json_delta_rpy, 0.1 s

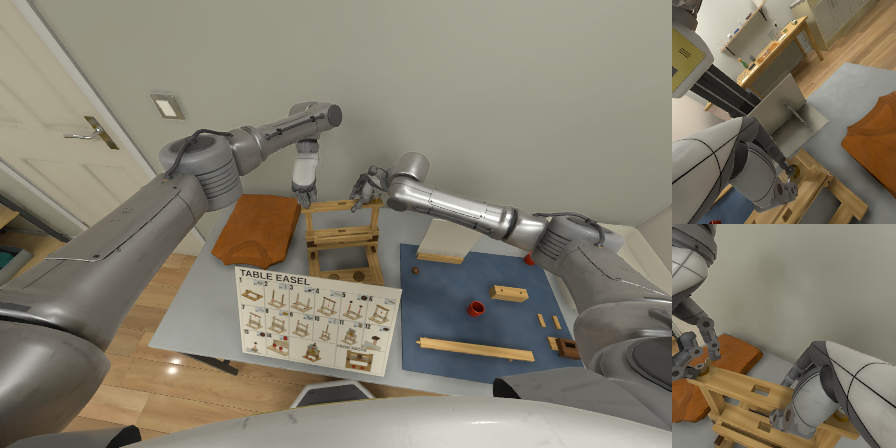R 664 -120 246, -15 53 -83, 98 1 -17, 17, tips 15 27 134, 16 72 135, 7 49 68, -11 46 61. L 667 20 273, 3 -13 -99, 96 -28 7, 11, tips 15 -30 134, 16 -69 135, 7 -47 80, -11 -43 71. Base. Camera 133 -10 825, 61 -6 -79, -11 -99 0

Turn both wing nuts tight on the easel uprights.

{"right": {"grip": 0.02, "thumb": {"thumb_x": -0.5, "thumb_y": -1.0, "thumb_z": 0.5}, "index": {"index_x": -0.4, "index_y": 1.0, "index_z": 0.5}}, "left": {"position": {"x": 2.0, "y": -0.9, "z": 2.0}, "rotation": {"roll": 0.7, "pitch": 0.5, "yaw": 3.3}, "grip": 0.00, "thumb": {"thumb_x": 1.0, "thumb_y": -0.7, "thumb_z": 0.8}}}
